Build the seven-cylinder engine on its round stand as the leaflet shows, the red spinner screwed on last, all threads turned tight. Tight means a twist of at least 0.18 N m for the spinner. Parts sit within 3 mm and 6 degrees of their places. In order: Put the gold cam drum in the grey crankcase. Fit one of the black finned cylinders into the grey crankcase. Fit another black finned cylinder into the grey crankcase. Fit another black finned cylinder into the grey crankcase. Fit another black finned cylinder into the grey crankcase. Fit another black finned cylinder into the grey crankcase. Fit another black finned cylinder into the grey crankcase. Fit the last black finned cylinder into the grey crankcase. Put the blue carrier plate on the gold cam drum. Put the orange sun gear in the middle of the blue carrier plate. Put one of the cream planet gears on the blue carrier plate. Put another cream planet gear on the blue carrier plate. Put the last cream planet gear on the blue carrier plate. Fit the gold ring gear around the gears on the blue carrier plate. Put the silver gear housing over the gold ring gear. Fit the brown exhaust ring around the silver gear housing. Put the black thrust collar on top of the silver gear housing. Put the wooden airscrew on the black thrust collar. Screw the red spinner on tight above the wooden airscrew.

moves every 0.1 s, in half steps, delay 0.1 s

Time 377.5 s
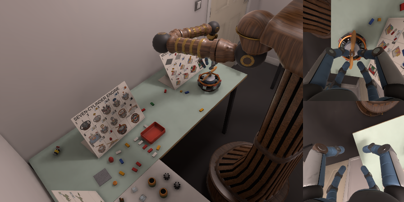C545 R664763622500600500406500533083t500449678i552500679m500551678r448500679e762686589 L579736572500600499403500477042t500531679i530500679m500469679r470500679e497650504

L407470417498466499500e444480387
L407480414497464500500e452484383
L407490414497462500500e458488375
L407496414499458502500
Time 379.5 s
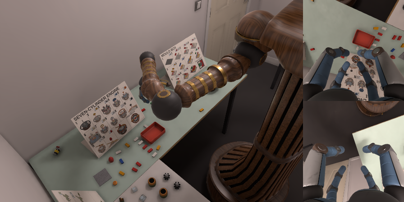C545 R663762622500600500406500533083t500449678i552500679m500551678r448500679e762686589 L479730483502600501538500408042t500531679i530500679m500469679r470500679e502643383

L410506417499450502500e525502469
L412510418499450502500e520506478
L411516420499452502500e514512483
L409518418498454503500e510514490
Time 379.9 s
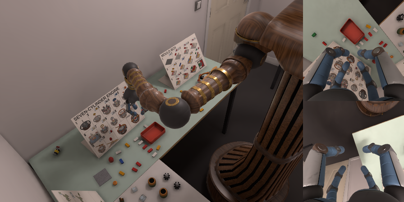C545 R663762622500600500406500533083t500449678i552500679m500551678r448500679e762686589 L459732465502600501571499429042t500531679i530500679m500469679r470500679e508644375

L413526419498456503500e507522495
L413528419499458504500e498512503
L418542423499458502500
L418542426499460502500
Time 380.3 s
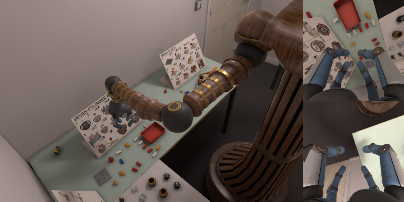C545 R663763622500600500406500533083t500449678i552500679m500551678r448500679e762686589 L439739447501600501590499457042t500531679i530500679m500469679r470500679e510648374

L422554431498462503500e487536523
L428568436499466504500e482540529
L442578447499470504500e482546532
L455584460498474503500e484550536
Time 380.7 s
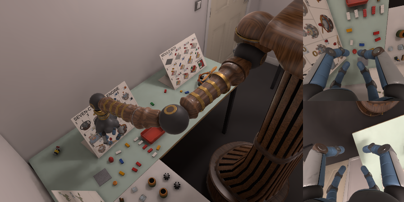C545 R663762622501600500406500533083t500449678i552500679m500551678r448500679e762686589 L419753430502600501599498488042t500531679i530500679m500469679r470500679e506659380

L469580471498478503500e484548536
L482574484498484503500e491544531
L493564492498488503500e496540525
L498552499499492504500e495532519
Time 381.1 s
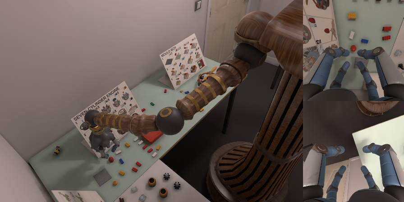C545 R663762622501600500406500533083t500449678i552500679m500551678r448500679e762686589 L413769424502600500600498503042t500531679i530500679m500469679r470500679e504666386

L502536501500496503500
L502522504500498503500
L502510501
L503504500
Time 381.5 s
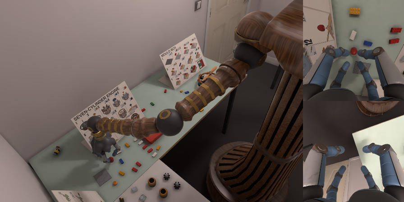C545 R663762622501600500406500533083t500449678i552500679m500551678r448500679e762686589 L412778424501600500600499508042t500531679i530500679m500469679r470500679e504672389

hold
hold
L502498501
hold
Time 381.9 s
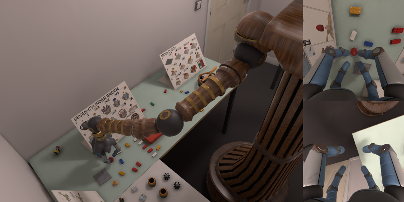C545 R663762622501600500406500533083t500449678i552500679m500551678r448500679e762686589 L412779424500600500600500508042t500531679i530500679m500469679r470500679e504672389

hold
hold
L504496501
L506496502
hold
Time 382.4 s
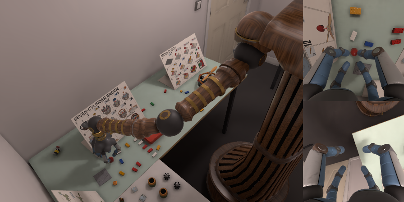C545 R663762622501600500406500533083t500449678i552500679m500551678r448500679e762686589 L413779424500600500600500508042t500531679i530500679m500469679r470500679e504672389

hold
L506508499
L508518499
L508526499500498500500
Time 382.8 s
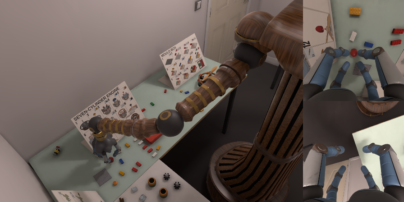C545 R663762622501600500406500533083t500449678i552500679m500551678r448500679e762686589 L413780424500600500600500508042t500531679i530500679m500469679r470500679e504673389

L504530498
L504530498
L504524498
L503516500
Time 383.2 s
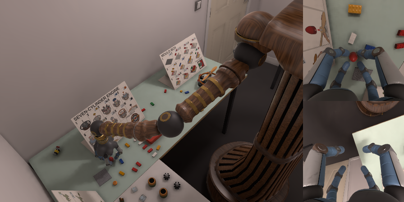C545 R663762622501600500406500533083t500449678i552500679m500551678r448500679e762686589 L414787424500600500600499509042t500531679i530500679m500469679r470500679e505677391

L503508500
L503502500
L501500498
hold
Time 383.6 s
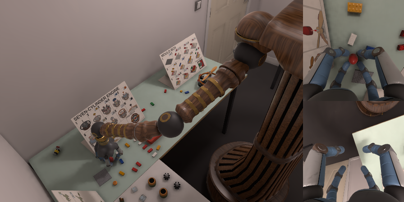C545 R663762622501600500406500533083t500449678i552500679m500551678r448500679e762686589 L414790424500600500600500509042t500531679i530500679m500469679r470500679e505679392

L503498500
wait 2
Lt500497500i497500500m500502500r503500500
Lt500495500i495500500m500504500r505500500
Lt500495500r505500500
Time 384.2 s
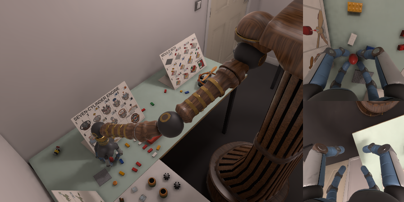C545 R663762622501600500406500533083t500449678i552500679m500551678r448500679e762686589 L414790424500600500600500509040t500529679i529500679m500470679r471500679e505679392

Lt500495500i495500500m500504500r506500500
Lt500495500i495500500m500504500r506500500
Lt500495500i495500500m500504500r506500500
Lt500495500i495500500m500505500r506500499
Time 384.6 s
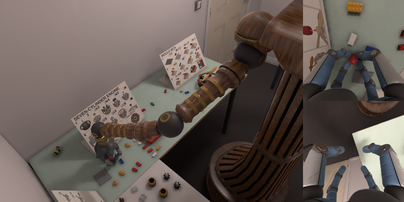C545 R663762622501600500406500533083t500449678i552500679m500551678r448500679e762686589 L414790424500600500600500509029t500523679i524500679m500474679r477500680e505679392

Lt500499500i498500499m500501500r503500499
Lt500494496i490500494m500509495r511500494
Lt500489492i482500489m500517490r519500489
Lt500485491i477500486m500522487r523500486
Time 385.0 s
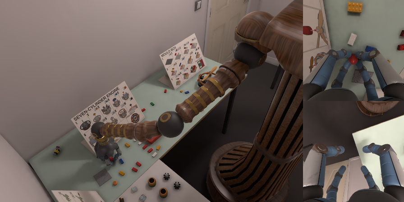C545 R663762622501600500406500533083t500449678i552500679m500551678r448500679e762686589 L414790424500600500600500509025t500521679i523500679m500476679r478500679e505679392

Li478500488m499520489
Li478499488
Lr521501488
hold
L503496500t500487493r521502488
L503486500e493484499
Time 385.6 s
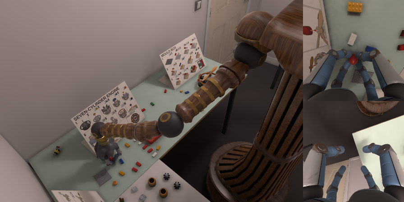C545 R663762622501600500406500533083t500449678i552500679m500551678r448500679e762686589 L414790424500600500600500509023t500520678i522500678m501477678r480499678e505679392

L503474500e494480495
L503460500
L508454503
L520446516500502500500
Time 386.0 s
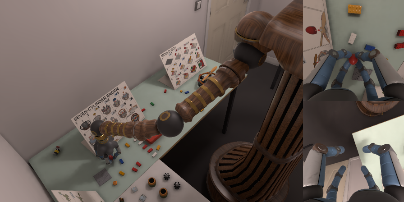C545 R663762622501600500406500533083t500449678i552500679m500551678r448500679e762686589 L414785424500600500600500509023t500520678i522500678m501477678r480500678e505675390

L540442534
L563448552500504500500e513466464
L581456569i478498488m497519489r521502488
L591466579500504497500
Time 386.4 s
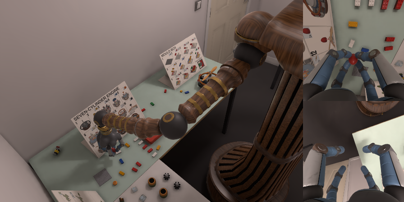C545 R663762622501600500406500533083t500449678i552500679m500551678r448500679e762686589 L422774431499600500600501507023t500520678i522500678m501477678r480500678e508668382

L592474580501506496500e508490486
L593480583502508497500e503492492
L594480581501506498500e501498498
L595480583501506498500e496500505
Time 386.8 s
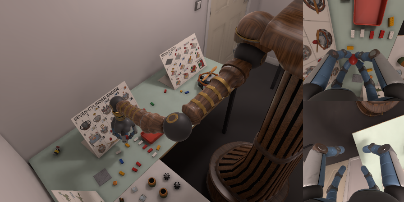C545 R663762622501600500406500533083t500449678i552500679m500551678r448500679e762686589 L441768449499600500600501503023t500520678i522500678m500477678r479500678e510665377

L595480583501508498500e489496511
L595480583500508497500
L593478583500508497500
L594478584501508498500e478508531
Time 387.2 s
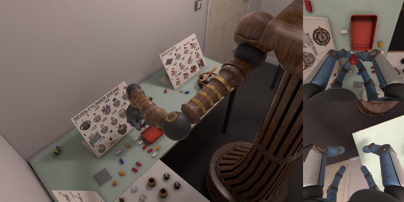C545 R663762622501600500406500533083t500449678i552500679m500551678r448500679e762686589 L462764467499600499600501497023t500520678i522500678m500477677r479500678e509665379

L594480581501508498500e474506536
L594480581501508498500e472510542
L594480581501508498500e468514554
L594480581500508497500i478497488r521503488e465516561
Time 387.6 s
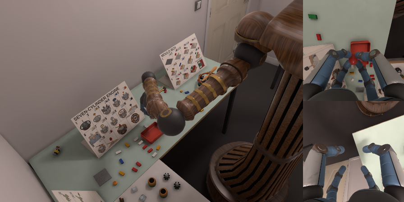C545 R663762622501600500406500533083t500449678i552500679m500551678r448500679e762686589 L485759488499600500600501491023t500520678i522500678m500477677r479500678e502667389

L594480581500508497500e463518573
L592480580501508498500e464516578
L592480580501508498500
L594478581500508500500
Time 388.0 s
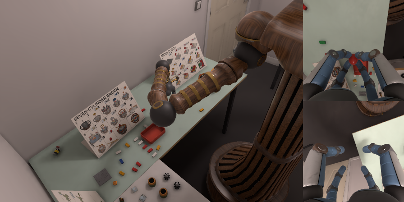C545 R663762622501600500406500533083t500449678i552500679m500551678r448500679e762686589 L503755503500600499599500485023t500520678i522500678m500477677r479500678e497669401

L594478581500510500500
L592480580501510498500e474518611
L592482580501508498500e479516618
L592480580500508500500e484518624
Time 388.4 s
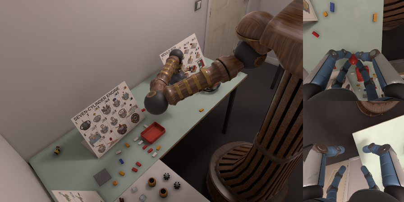C545 R663762622501600500406500533083t500449678i552500679m500551678r448500679e762686589 L525750524500600499598500478023t500520678i522500678m500477677r479500678e489675430

L592480580501508498500e493518629
L592480580501508498500e502516631
L592480580500506500500e509512634
L594480578500506500500e519510634
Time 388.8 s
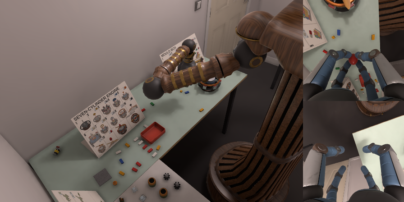C545 R663763622501600500406500533083t500449678i552500679m500551678r448500679e762686589 L543746540500600499596500473023t500520678i522500678m500477677r479500678e488678452

L594480578503506500500e527508631
L592480580503506500500e536504630
L589482578501506498500e544500626
L584486574501506498500e548498614
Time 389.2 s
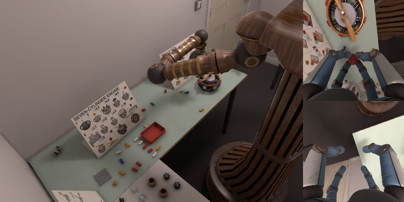C545 R663763622501600500406500533083t500449678i552500679m500551678r448500679e762686589 L564742558500600499595500469023t500520678i522500678m500477677r479501678e494679482

L580492570503506500500e549502599
L570504560e548506581
L557518547503502500500e541508561
L537530531
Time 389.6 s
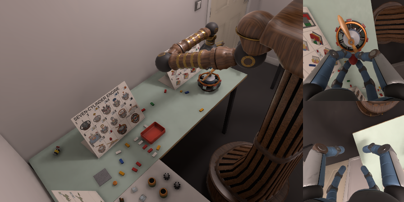C545 R664763622500600500406500533083t500449678i552500679m500551678r448500679e762686589 L583742575500600498594500465023t500520678i522500678m500477677r479501678e507679508

L518536516503502500500
L505532504i478499488m499519490
L500522497
L500512497501500498500
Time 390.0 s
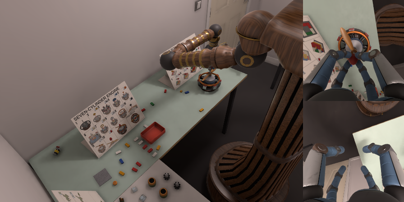C545 R664763622500600500406500533083t500449678i552500679m500551678r448500679e762686589 L588748579499600499593500464023t500520678i522500678m500477678r479501678e510682510

L498506499
hold
hold
hold
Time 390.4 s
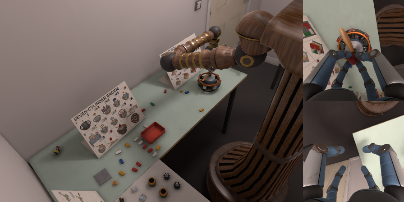C545 R664763622500600500406500533083t500449678i552500679m500551678r448500679e762686589 L587750579500600499593500464023t500520678i522500678m500477678r479501678e510683509

hold
hold
L498500493
hold
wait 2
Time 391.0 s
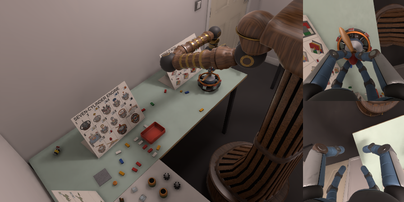C545 R664763622500600500406500533083t500449678i552500679m500551678r448500679e762686589 L587751578500600499593500464023t500520678i522500678m500477678r479501678e510684509

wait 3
L499502494
L499504492503500500500
L501506493
L501506496
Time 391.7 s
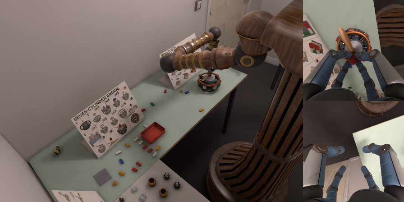C545 R664763622500600500406500533083t500449678i552500679m500551678r448500679e762686589 L587751578500600500593500464023t500520678i522500678m500477678r479501678e510684508

L500508497
L500510497
L500510497
L498514499
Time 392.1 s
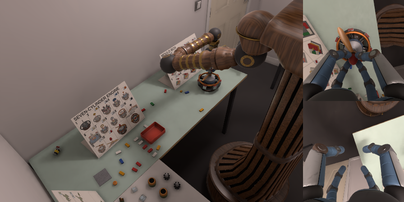C545 R664762622500600500406500533083t500449678i552500679m500551678r448500679e762686589 L587753578500600500593500464023t500520678i522500678m500478678r479501678e510685507

L497510498
L497504498e499494504
hold
hold
